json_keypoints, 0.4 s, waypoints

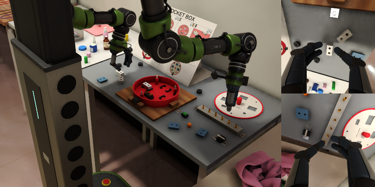R 428 -333 108, 6 4 -100, 86 50 7, 15, tips 0 -17 146, 12 15 146, -12 15 146. L 345 228 64, 20 0 -98, -98 -6 -20, 30, tips 0 24 145, 12 -23 147, -12 -23 147. Base. Camera -493 -922 836, 53 65 -55, 77 -63 1
{"right": {"points": [420.6, -337.1, 227.5, 412.8, -341.6, 106.5, 442.9, -324.0, 109.0], "thumb": [0.0, -16.8, 145.7], "index": [11.5, 15.2, 146.4], "middle": [-11.5, 15.2, 146.4]}, "left": {"points": [320.7, 228.8, 181.3, 320.2, 226.9, 58.7, 369.2, 229.9, 68.7], "thumb": [0.0, 24.2, 145.4], "index": [11.5, -22.8, 146.7], "middle": [-11.5, -23.3, 146.7]}, "base": [0.0, 0.0, 0.000]}

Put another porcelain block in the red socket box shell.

{"right": {"points": [420.8, -336.4, 227.2, 413.2, -341.6, 106.3, 443.5, -324.4, 108.7], "thumb": [0.0, -16.7, 145.0], "index": [11.5, 14.9, 145.9], "middle": [-11.5, 14.9, 145.9]}, "left": {"points": [318.0, 253.1, 162.7, 319.1, 252.7, 40.2, 367.8, 255.8, 50.8], "thumb": [0.0, 24.3, 145.4], "index": [11.5, -23.0, 146.6], "middle": [-11.5, -22.9, 146.6]}, "base": [-0.3, 0.2, 0.000]}
